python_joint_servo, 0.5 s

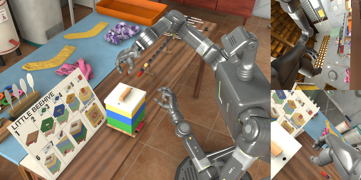R joints 130 44 -97 102 78 -91 76, 549 -216 234, 0 0 -100, 93 -36 0, 25, tips 15 27 124, 24 67 125, 6 67 125, -10 41 63, -21 39 56. L joints 27 14 -58 117 -59 3 29, 382 -168 102, 77 -64 0, 49 59 -65, 34, tips 15 -22 124, 24 -71 126, 7 -71 126, -10 -40 66, -22 -39 60. Torso joints 181. Base. Camera 586 841 1050, -6 -74 -67, -100 8 0
right.servo_j([2.267, 0.767, -1.700, 1.783, 1.360, -1.585, 1.335])
right.gripper.move(0.025)
right.move_thumb(0.015, 0.027, 0.124)
right.move_index(0.024, 0.067, 0.125)
right.move_middle(0.006, 0.067, 0.125)
right.move_ring(-0.010, 0.041, 0.063)
right.move_little(-0.021, 0.039, 0.056)
left.servo_j([0.476, 0.244, -1.017, 2.036, -1.028, 0.054, 0.499])
left.gripper.move(0.034)
left.move_thumb(0.015, -0.022, 0.124)
left.move_index(0.024, -0.071, 0.126)
left.move_middle(0.007, -0.071, 0.126)
left.move_ring(-0.010, -0.040, 0.066)
left.move_little(-0.022, -0.039, 0.060)
torso.move(0.181)
base.move(0.000, 0.000, 0.000)

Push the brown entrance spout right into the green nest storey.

right.servo_j([2.201, 1.143, -1.715, 1.810, 1.378, -1.328, 0.771])
right.move_middle(0.006, 0.066, 0.125)
right.move_ring(-0.010, 0.040, 0.066)
right.move_little(-0.021, 0.039, 0.059)
left.servo_j([0.473, 0.243, -1.013, 2.035, -1.029, 0.057, 0.498])
left.move_thumb(0.015, -0.021, 0.125)
left.move_index(0.024, -0.072, 0.126)
left.move_middle(0.007, -0.072, 0.125)
left.move_little(-0.021, -0.040, 0.059)
